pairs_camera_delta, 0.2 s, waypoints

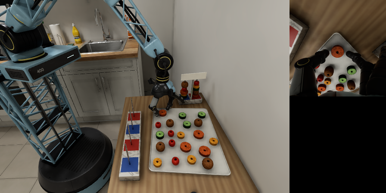R 95 70 798, 7 82 56, 81 -38 46, 53, tips 0 -39 176, 30 125 157, 0 37 178, -30 125 157. Camera 546, -7 -83 -56

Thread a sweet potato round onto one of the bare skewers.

position x=+1 y=+8 z=+6 grip=+1 thumb thumb_x=+0 thumb_y=+0 thumb_z=+0 index index_x=+0 index_y=+0 index_z=+0 middle middle_x=+0 middle_y=+0 middle_z=+0 ring ring_x=+0 ring_y=+0 ring_z=+0
